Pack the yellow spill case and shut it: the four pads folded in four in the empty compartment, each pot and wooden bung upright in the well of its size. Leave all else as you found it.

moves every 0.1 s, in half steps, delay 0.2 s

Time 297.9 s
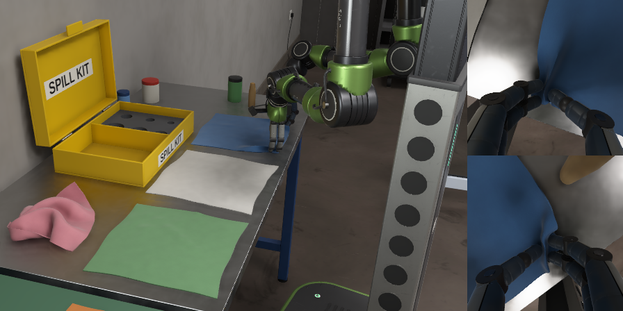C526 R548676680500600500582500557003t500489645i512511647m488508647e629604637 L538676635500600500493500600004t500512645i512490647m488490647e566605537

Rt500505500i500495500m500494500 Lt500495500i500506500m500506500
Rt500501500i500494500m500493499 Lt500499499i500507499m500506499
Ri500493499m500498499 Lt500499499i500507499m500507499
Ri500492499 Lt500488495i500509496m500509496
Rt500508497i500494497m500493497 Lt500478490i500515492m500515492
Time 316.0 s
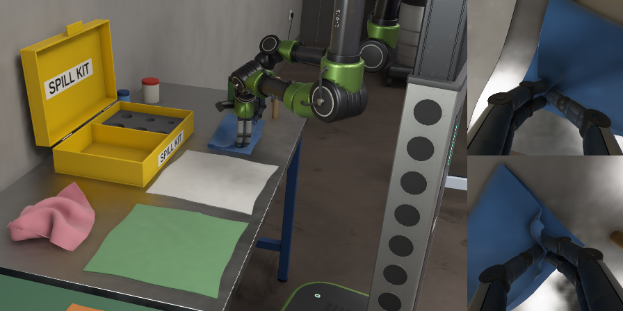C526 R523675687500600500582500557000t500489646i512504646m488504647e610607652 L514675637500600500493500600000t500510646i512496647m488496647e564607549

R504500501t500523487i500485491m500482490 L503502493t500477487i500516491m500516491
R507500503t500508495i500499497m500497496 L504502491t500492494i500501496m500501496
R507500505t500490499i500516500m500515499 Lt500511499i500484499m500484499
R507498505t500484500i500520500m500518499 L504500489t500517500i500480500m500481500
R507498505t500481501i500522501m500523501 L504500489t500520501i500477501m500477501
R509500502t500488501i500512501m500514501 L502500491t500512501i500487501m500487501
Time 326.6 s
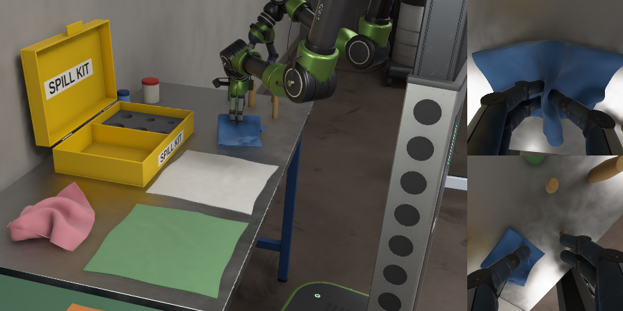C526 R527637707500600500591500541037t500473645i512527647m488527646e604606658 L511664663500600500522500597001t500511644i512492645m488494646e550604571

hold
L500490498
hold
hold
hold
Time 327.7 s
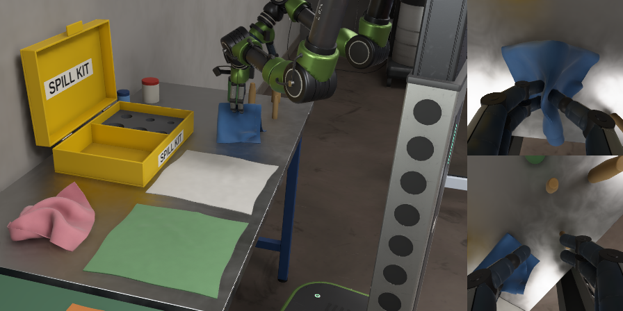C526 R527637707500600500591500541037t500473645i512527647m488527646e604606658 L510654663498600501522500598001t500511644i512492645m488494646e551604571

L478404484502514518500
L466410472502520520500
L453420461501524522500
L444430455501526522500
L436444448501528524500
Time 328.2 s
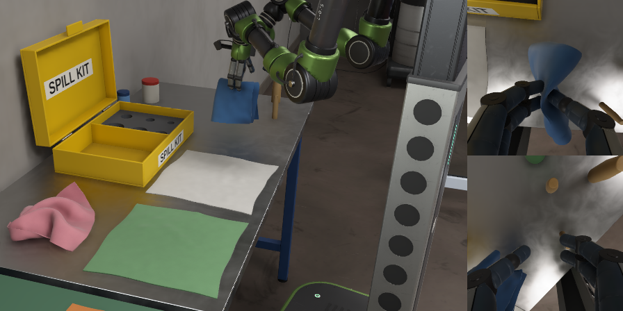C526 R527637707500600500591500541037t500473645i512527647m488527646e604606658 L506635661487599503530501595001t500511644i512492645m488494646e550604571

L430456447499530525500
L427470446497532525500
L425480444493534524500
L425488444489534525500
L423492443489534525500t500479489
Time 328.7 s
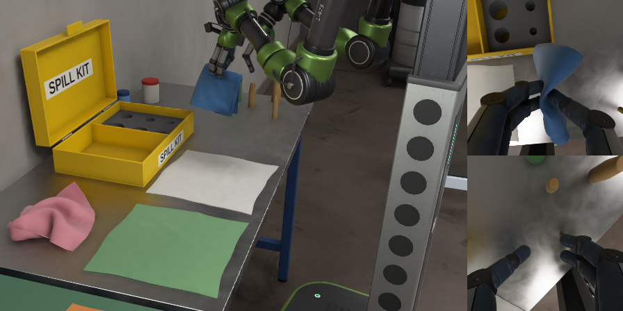C526 R527637707500600500591500541037t500473645i512527647m488527646e604606658 L492625650472596508549508587001t500511644i512492645m488494646e548604569

L420492441489534525500
L420494439488534523500
L420494439486534523500
L418496439486534523500
L416496440489534525500
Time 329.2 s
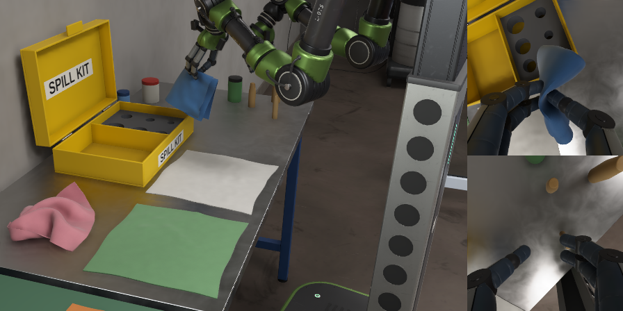C526 R527637707500600500591500541037t500473645i512527647m488527646e604606658 L475623639458590509566524571001t500511644i512492645m488494646e544604567

L416496442489534525500
L416498442488536523500
L417498444486536521500
L415498444482534520500
L415500444479534517500
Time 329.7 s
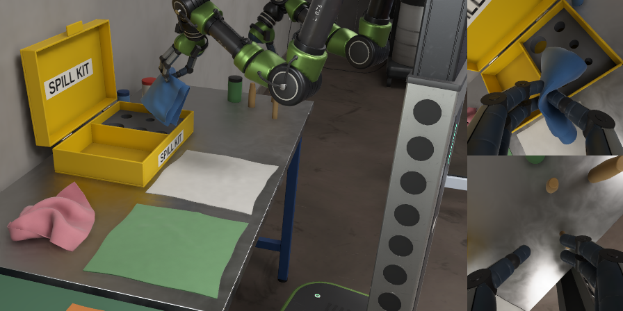C526 R527637707500600500591500541037t500473645i512527647m488527646e604606658 L456623627446583514576541550001t500511643i512492645m488494646e539603566

L415502444477532515500
L415504444477532515500
L415506446475532515500
L416508448475532515500
L417508454474534514500
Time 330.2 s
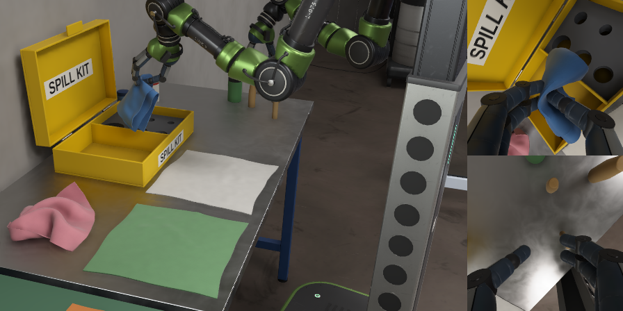C526 R527637707500600500591500541037t500473645i512527647m488527646e604606658 L438623616440578516580556524000t500510643i512492645m488494646e529600567

L418510460474534514500
L422516469476532511500
L426524479477530509500
L432544490480524502500
L440560496483518497500
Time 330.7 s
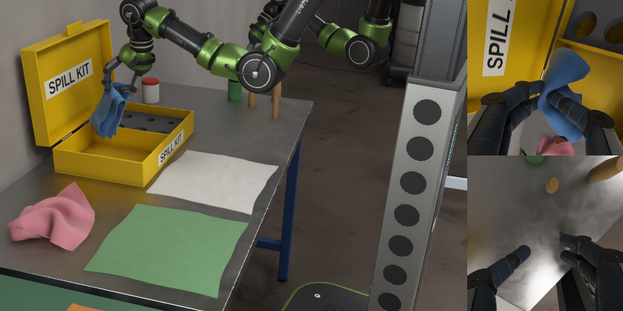C526 R527637707500600500591500541037t500473645i512527647m488527646e604606658 L420626608437576518576565495000t500510643i512492645m488494646e519595569

L455562501489512494500
L468552505491508496500
L484532503
L494516501
hold
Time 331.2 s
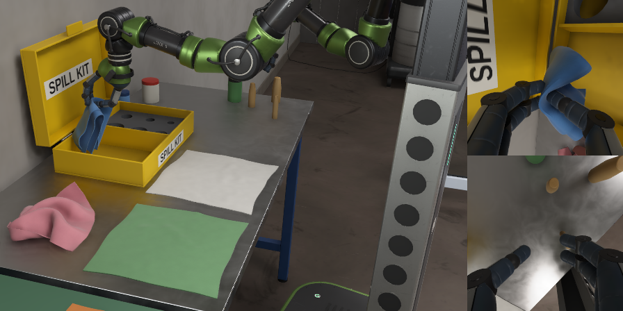C526 R527637707500600500591500541037t500473645i512527647m488527646e604606658 L409638607440579517576562480000t500510643i512492645m488494646e510589572

hold
hold
hold
hold
hold
hold
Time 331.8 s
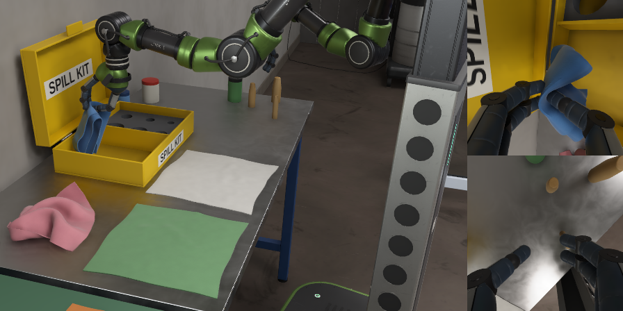C526 R527637707500600500591500541037t500473645i512527647m488527646e604606658 L409639608441579516576562479000t500510643i512492645m488494646e510589572

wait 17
L510486500504496499500
L519474502510490498500
L529456504516482499500
L536444507522474497500
L543444509526470497500
L544450513526468497500
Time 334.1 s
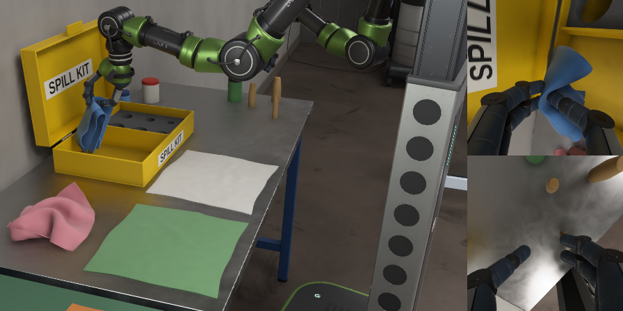C526 R527637707500600500591500541037t500473645i512527647m488527646e604606658 L413632609440578517578562494000t500510643i512492645m488493646e513591570

L542466516523468493500
L541478518522466489500i500515493
L537486521519466484500
L538490525519466482500
L538492527516466480500
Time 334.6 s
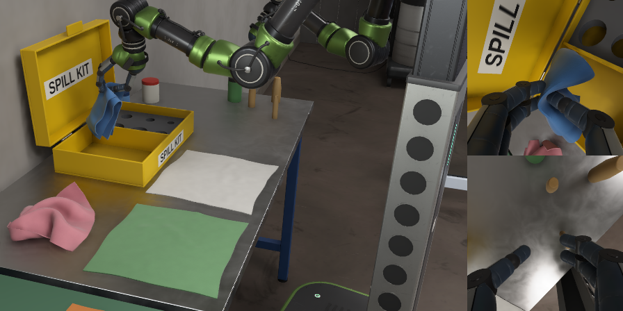C526 R527637707500600500591500541037t500473645i512527647m488527646e604606658 L421626612440579515580557520000t500510643i512493645m488493646e518594569

L539494529516466478500
L539494529516466478500
L537496529516468478500
L535496530516468478500
L535496530516466478500
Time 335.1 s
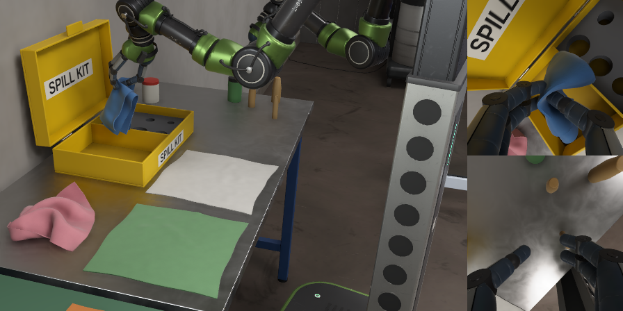C526 R527637707500600500591500541037t500473645i512527647m488527646e604606658 L429625618450586511579539547000t500509643i512494645m488493646e519595571

L533496532516466478500
L533496532516466480500
L531498530514466479500
L531498530514466479500
L528500529510466478500
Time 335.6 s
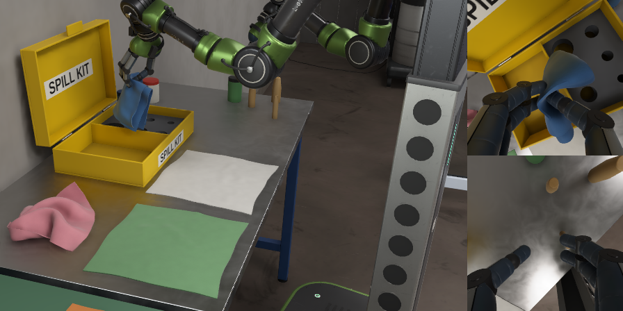C526 R527637707500600500591500541037t500473645i512527647m488527646e604606658 L436625625462592509569522569000t500509643i512494645m488493646e520595572

L528502529507466476500
L526506529503466477500
L525510530503464475500
L525512530501464475500
L525514530501464475500
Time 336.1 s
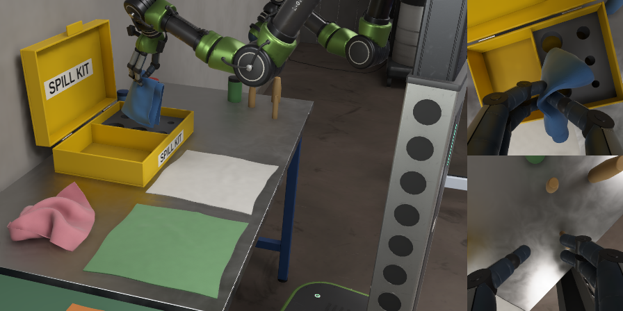C526 R527637707500600500591500541037t500473645i512527647m488527646e604606658 L441626630474597505554510584000t500509643i512494644m488493646e520594574

L524516528501466475500
L522518526503466477500
L519516523502472481500
L514514518503478485500
L510508510502486489500
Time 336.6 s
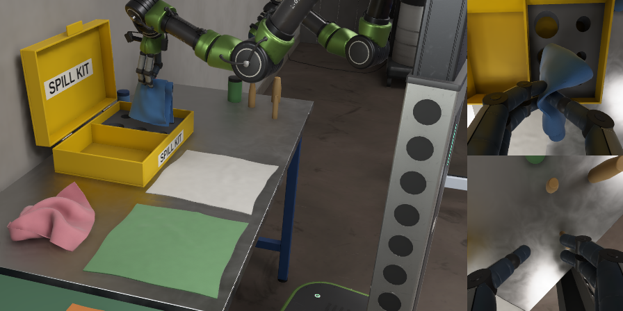C526 R527637707500600500591500541037t500473645i512527647m488527646e604606658 L446630636491600502533501594000t500509643i512494644m488493646e519593577

hold
hold
hold
hold
hold
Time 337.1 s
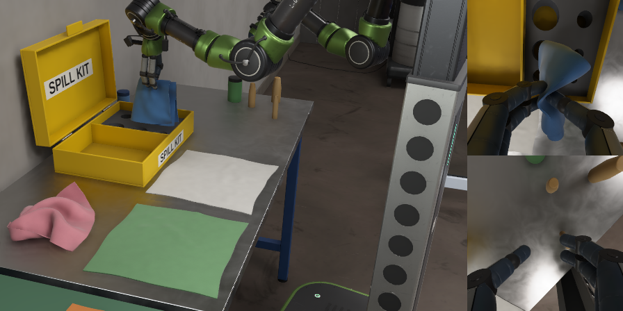C526 R527637707500600500591500541037t500473645i512527647m488527646e604606658 L447631638495600502527499596000t500509643i512494644m488493646e518593577

hold
L502498498
hold
hold
L502498498
hold
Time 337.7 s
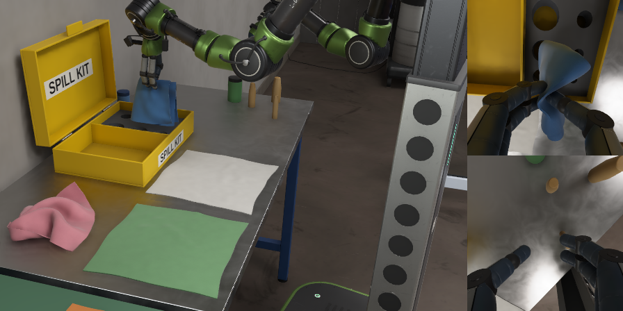C526 R527637707500600500591500541037t500473645i512527647m488527646e604606658 L447631638495600502527499596000t500509643i512494644m488493646e518593577

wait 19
L498500490
L494504481498500498500
L487510468497500496500
L481512459499498494500
L480516453499498494500
L479518449
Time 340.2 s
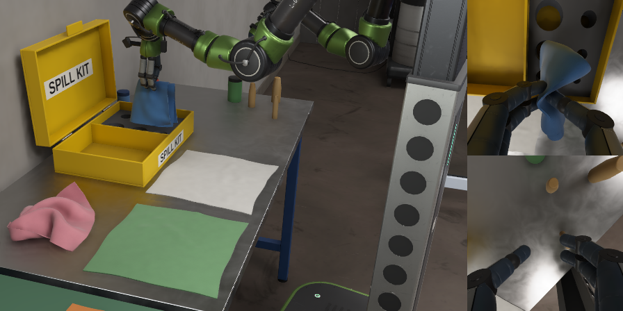C526 R527637707500600500591500541037t500473645i512527647m488527646e604606658 L445632634496600501527500596000t500509643i512494644m488493646e517592576

L479520449499500496500
L481520449499500496500
L482522451
L484524450
L484524452
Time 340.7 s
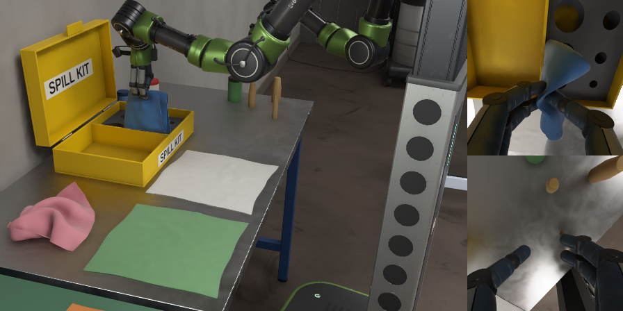C526 R527637707500600500591500541037t500473645i512527647m488527646e604606658 L441637624500600500527500596000t500509643i512494644m488493646e515592572

L486526452
L486528454
L486530454
L488530453
L488530453
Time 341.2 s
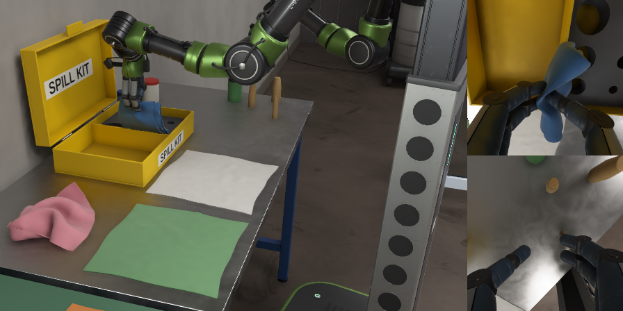C526 R527637707500600500591500541037t500473645i512527647m488527646e604606658 L437643614500600500527500596000t500509643i512494644m488493646e514592568

L488532453
L488532453
L491534455
L491534455
L491536457
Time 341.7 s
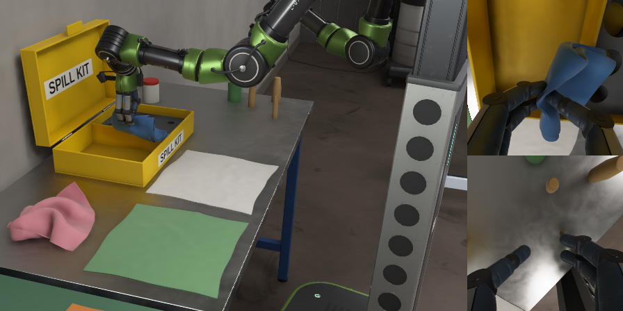C526 R527637707500600500591500541037t500473645i512527647m488527646e604606658 L434649605500600500527500596000t500509643i512494644m488493646e513592565

L491536459
L492538461
L492538461
L492540463
L493544469
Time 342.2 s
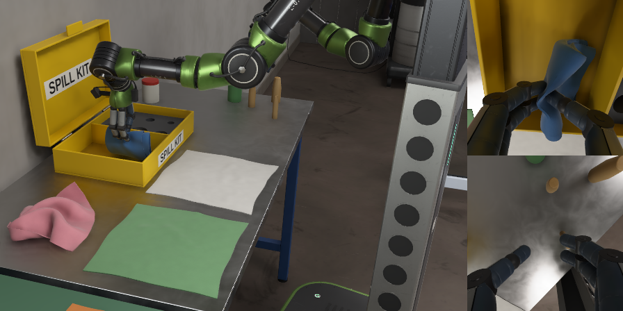C526 R527637707500600500591500541037t500473645i512527647m488527646e604606658 L432658596500600500527500596000t500509643i512494644m488493646e511592562

L497548478
L499550486
L501544494
L502534498
L502520500
